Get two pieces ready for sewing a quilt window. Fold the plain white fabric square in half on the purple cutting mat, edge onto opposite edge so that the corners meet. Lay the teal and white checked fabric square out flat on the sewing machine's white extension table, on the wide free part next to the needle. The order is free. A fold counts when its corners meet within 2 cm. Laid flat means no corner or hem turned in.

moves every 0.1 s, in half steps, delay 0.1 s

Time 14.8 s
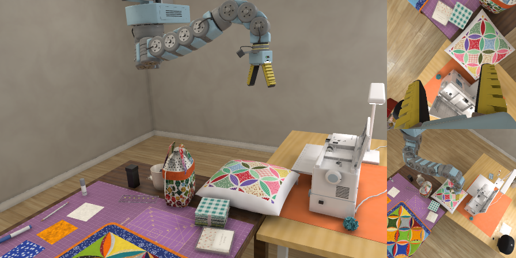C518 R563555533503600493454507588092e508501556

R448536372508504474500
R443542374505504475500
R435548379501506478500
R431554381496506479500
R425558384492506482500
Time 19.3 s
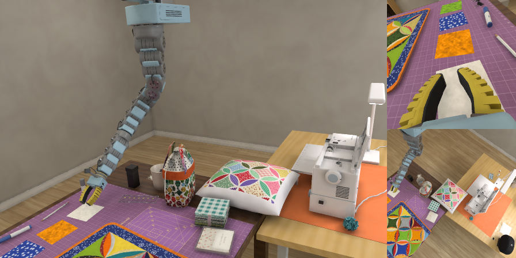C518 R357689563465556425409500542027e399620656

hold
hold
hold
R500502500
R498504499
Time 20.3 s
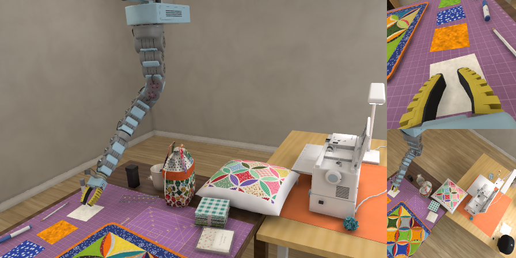C518 R357692564466557425409500541027e399622654

R496510495500502500500
R498508495
R498508495
R497508494
R497510494
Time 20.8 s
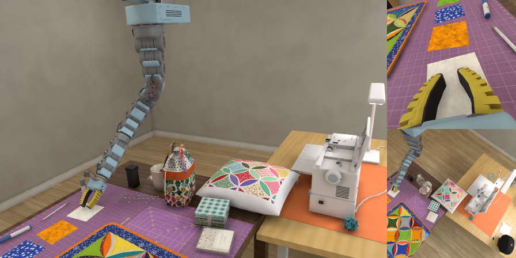C518 R356695563466557425409500542027e400624652

R497510496
R499510497
R500510500
R500508500
R500508500
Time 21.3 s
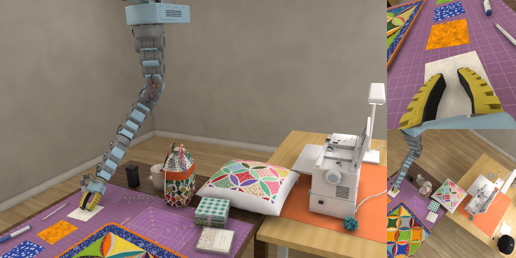C518 R355697562466557426409500542027e401626649

R501508498
R500500500
hold
hold
hold
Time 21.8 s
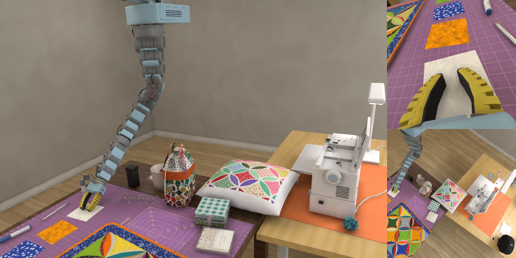C518 R355698562466557426409500542026e401626649

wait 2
R501502498
R501504498501500498494
hold
R501504498500500500490
R501504498
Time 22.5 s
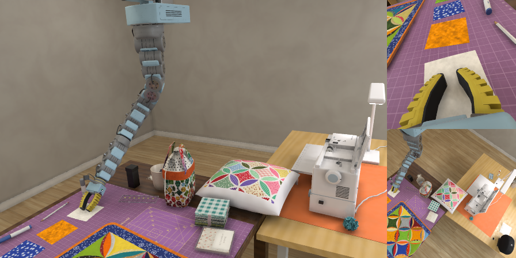C518 R355698562466558426409500542019e400626649

R499504497500500500491
R500504496
R500502496500500500494
R501502498500500500495
R502502501500500500495
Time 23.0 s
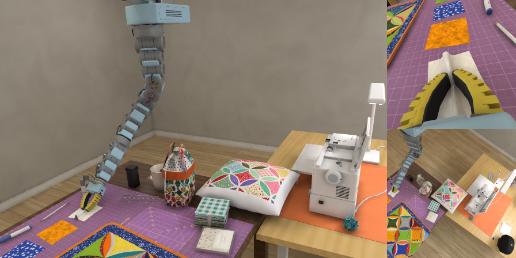C518 R355698561466557426409500542002e400626648

R501502503
R501502503500500500506
R503500504
R503500504500500500495
R501500503
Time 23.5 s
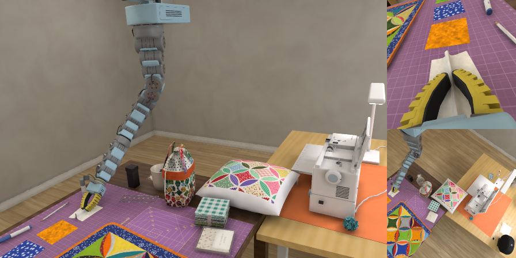C518 R356698562466557426409500542007e401626649

R501500503
hold
hold
hold
R500496500
R500490500
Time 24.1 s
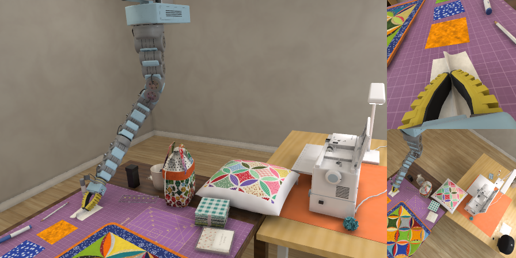C518 R356698562466557426409500542000e401626650

R497476501
R496462503
R494452503
R496448500
R503452495
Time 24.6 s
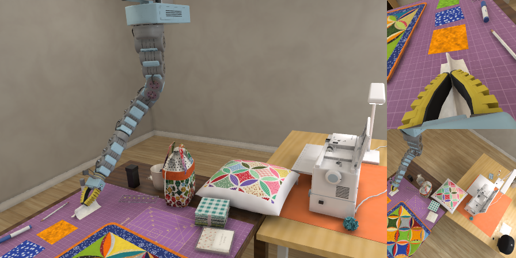C518 R355688562466558426409500542000e395617654

R512464495500502500500
R527490485
R539518480
R547528478
R545526477
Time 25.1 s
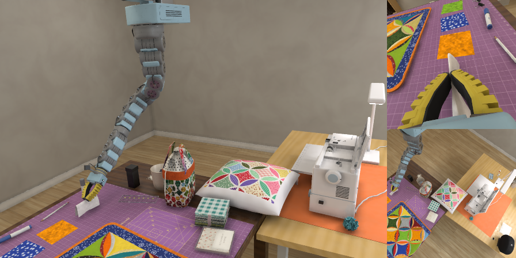C518 R362685559465558426410500543000e399619654

R547526478
R547526478
R546528480
R543528481
R538526482
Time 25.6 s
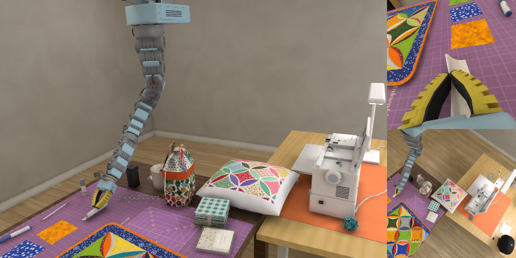C518 R374693553465557426410500543000e411628649

R531522485500500500518
R519512490
R511504497501500498538
R502496501
R502490501500498500513
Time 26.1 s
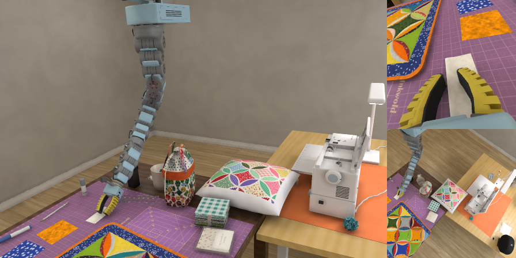C518 R381696550465557426410500543039e416631647

R499474502
R497456505500500500517e479476520
R494436510e473464528
R493426517497500501522e464452535
R490422522e465444538
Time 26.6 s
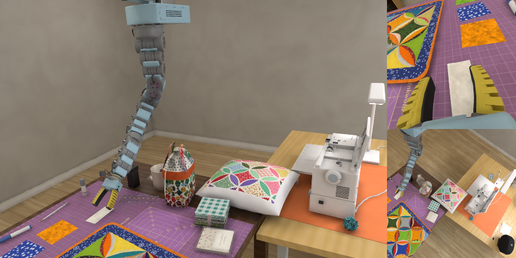C518 R380684552466558426409500542070e408622653

R490420522495500502511e470444536
R492422527e480442539
R493424528494500503503e490446538
R495438520e500458532
R497456514495500502500
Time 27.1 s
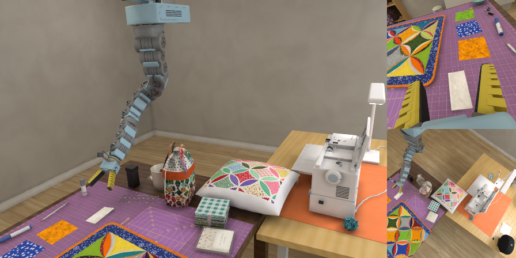C518 R378663559465555424409500542092e402606662

R497476510
hold
R498498499499500502500
hold
R500500500
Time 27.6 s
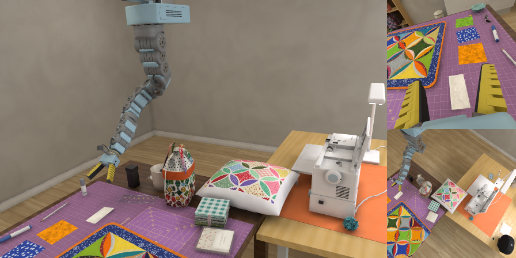C518 R378659561464553423409500542092e403604664

hold
B498500500
B491500500
B480500500
B470500500
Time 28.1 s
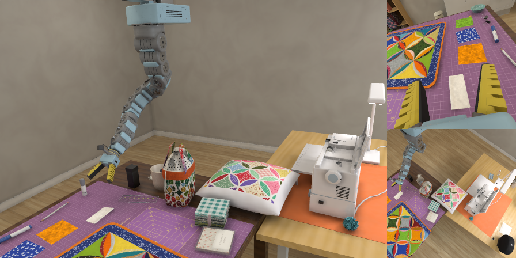C518 R379659563464553423409500542092e405604668

B461500500
B453500500
B446500500
B440500500
B437500499
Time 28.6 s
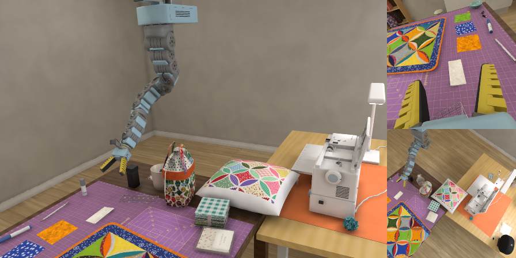C518 R392659585464553423409500542092e419604691

B435500499
B434500500
B435500500
B437500500
B442500500
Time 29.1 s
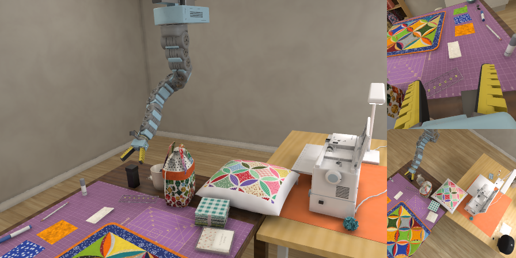C518 R411659616464553423410500543092e438604722

B447500500
B454500500
B462500500
B472500500
B481500500
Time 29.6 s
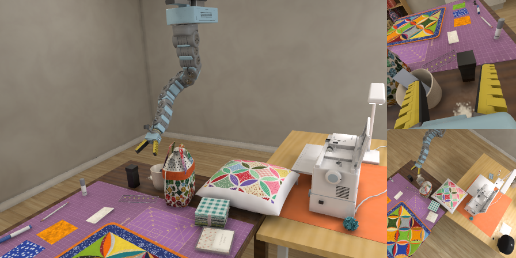C518 R424659639464553423410500543092e450604743

B491500500
hold
hold
hold
hold
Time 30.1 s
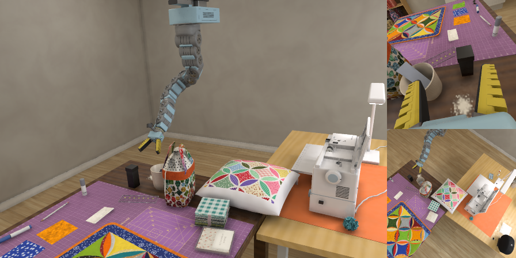C518 R426659642464553423410500543092e451604745

R497490480499504502500
R492476457495510504500e512526466
R486458430493514505500e513532443
R480446418493518508500
R477432407493518508500
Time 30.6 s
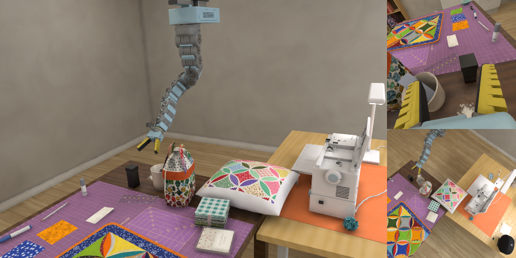C518 R424652630457549424413499549092e453609733

R478428408494516503500
R480422404494514503500e489492397
R486422407495514502496e492490395
R493424407497512501500e492482395
R498424405497508501487e494476391
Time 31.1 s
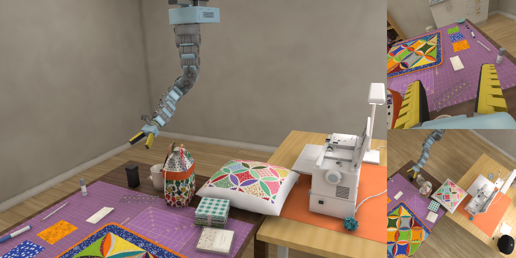C518 R419632604446544429420500561088e449606705

R509426402497506501500e502472391
R518430402498504499488e510472389
R532436401499502497500
R545446404502500497488
R563454404502498497500
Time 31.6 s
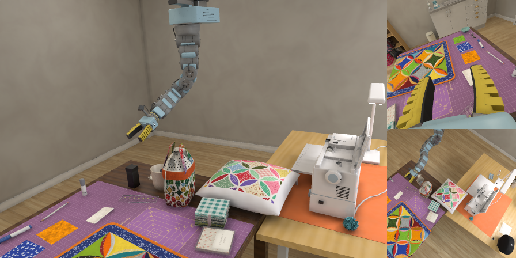C518 R425613577444544430423502563065e453598675

R573466410504496497488
R584478416504494497500
R592488421504492497490e571488423
R599500429504490497500e575494432
R607508436505488498490e578496443
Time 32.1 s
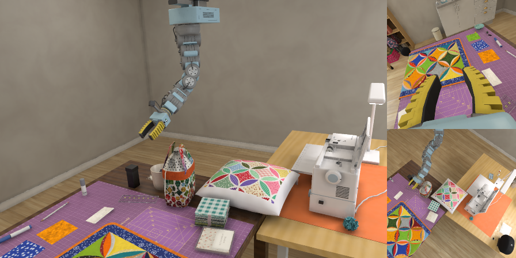C518 R447607554449548428419502559039e471593652

R607516443505488498500
R611524450504488497494
R611528457504488497500
R611532461505486498500
R610540468504484500500
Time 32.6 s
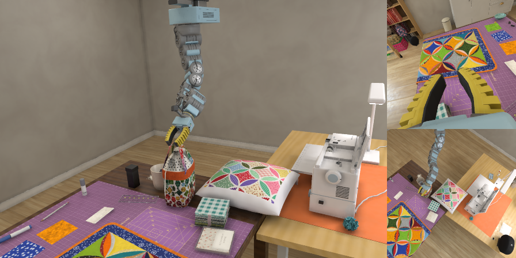C518 R478612539459552425413502549026e493593641

R610544472504484500500
R609544476504484497500
R604546482504486497500
R593546490503486499500
R577538493503486499500
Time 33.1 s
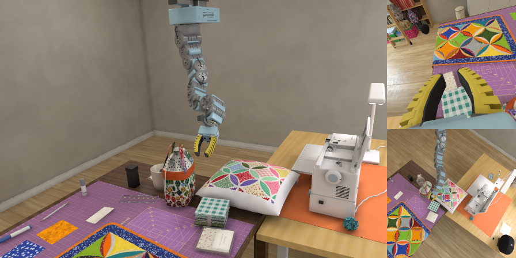C518 R508624533470556423407500537026e512594638

R558532496503490499500
R542524498503492499500
R522512501
hold
hold
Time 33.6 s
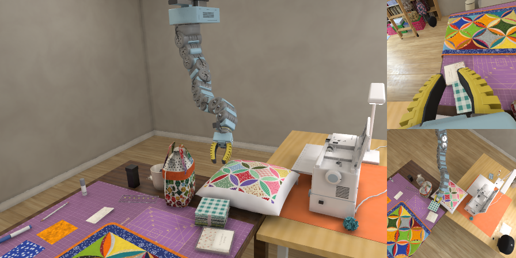C518 R520630532475557422405500530026e518595638

hold
hold
hold
R498500499
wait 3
R500504500
R500512500e500512500
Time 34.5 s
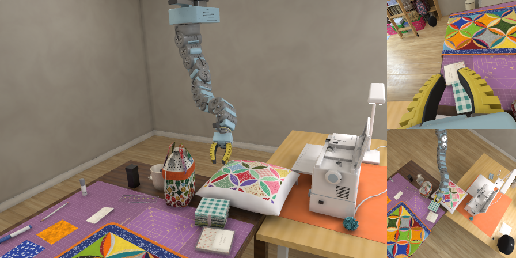C518 R520631532476557422405500530026e518595637

R500524500e499526502
R499536502e497538501
R500544500e500548500
R500552500e503550502
R500558500e502550501
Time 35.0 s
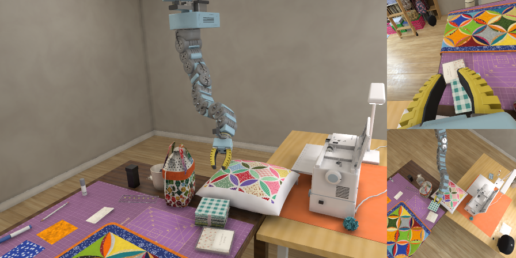C518 R520640532476558422405500530026e518606637

R498552499e502550501
R498548499e499546502
R500542500e499544502
R501544503e501544503
R500546500e500546500
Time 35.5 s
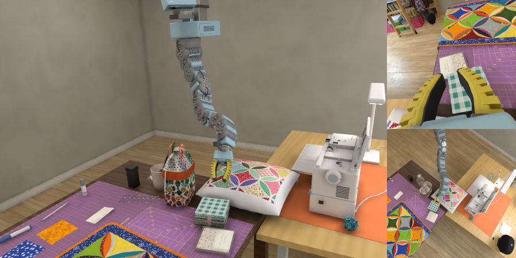C518 R520654532475557422405500530026e518619638

R500546500e501544503
R498542499e499544502
R500542500e500546500
R500542500e497544501
R502538501e500542500
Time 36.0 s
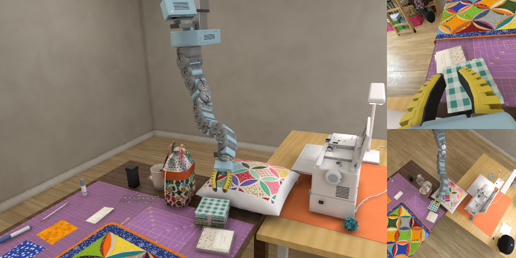C518 R520667532476557422405500530026e518631638

R500528500e498536499
R500516500
R500504500
hold
hold
